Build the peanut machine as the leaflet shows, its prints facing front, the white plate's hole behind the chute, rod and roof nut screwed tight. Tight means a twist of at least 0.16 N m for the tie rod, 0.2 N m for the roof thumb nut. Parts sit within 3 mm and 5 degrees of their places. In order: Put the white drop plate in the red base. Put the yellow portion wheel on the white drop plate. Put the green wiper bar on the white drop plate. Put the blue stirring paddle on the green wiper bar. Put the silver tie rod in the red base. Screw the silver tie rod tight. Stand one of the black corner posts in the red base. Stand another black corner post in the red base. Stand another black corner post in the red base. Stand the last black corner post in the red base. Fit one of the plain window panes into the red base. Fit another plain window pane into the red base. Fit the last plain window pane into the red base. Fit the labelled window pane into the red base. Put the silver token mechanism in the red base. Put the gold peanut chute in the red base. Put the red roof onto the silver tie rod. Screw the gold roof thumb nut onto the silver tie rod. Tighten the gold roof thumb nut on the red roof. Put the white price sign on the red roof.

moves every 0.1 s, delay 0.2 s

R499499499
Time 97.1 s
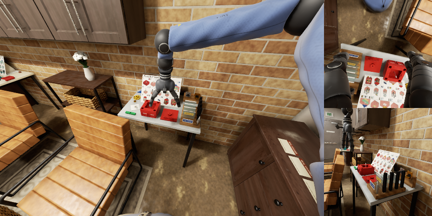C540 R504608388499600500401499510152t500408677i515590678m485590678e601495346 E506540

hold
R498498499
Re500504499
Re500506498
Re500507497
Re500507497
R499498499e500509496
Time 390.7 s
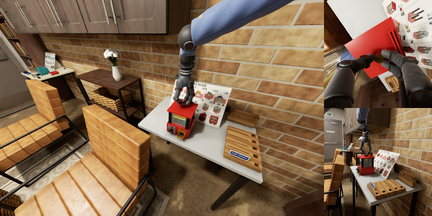C536 R531593391502600501597498523015t500481676i515517677m485520677e598461325 E504537

R500501501500549499500e530512496
R499501501500549499500
R499501501500549500500
R499501501500549500500e532514494
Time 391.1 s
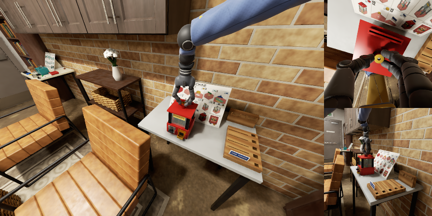C536 R531594392502600499587497450014t500481676i515517677m485519677e601467328 E504537

R500501500499549499500
R499501500499548499500
R499501501500548500500e534514493
R499501500500549500500
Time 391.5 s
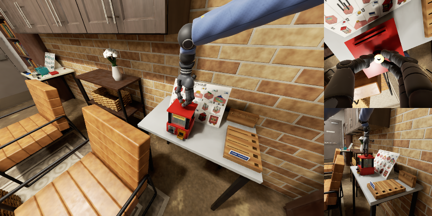C536 R532593392501600497538497408015t500480676i515516677m485518677e606472331 E504537

R499501500500549500500
R499501501499548500500e532515491
R498501501499547499500
R498501500500546499500
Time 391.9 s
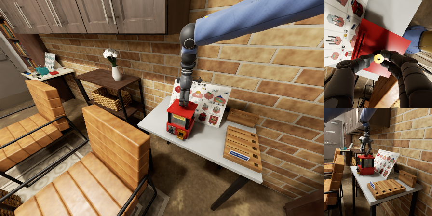C536 R532594391498600498465497406014t500480676i515516677m485518677e611478332 E504537

R498501501500546500500e533513489
R499501501500547500500
R498501501500547500500
R498501501500546500500e530513489
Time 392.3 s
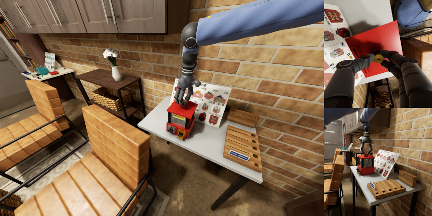C536 R532593391497600499412497452015t500480676i515516677m485518677e615483334 E504537

R499501501499546500500
R498501501500547500500e528511489
R498501501500547500500
R498501501500546500500e526510489
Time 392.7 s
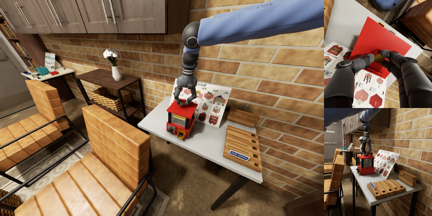C536 R532593391497600501405497530014t500480676i515516677m485518677e618487335 E504537

R498501502500545500500e521501486
R498501501500543500500e513481478
R499501501500539500500e512480478
R499501501500533500500
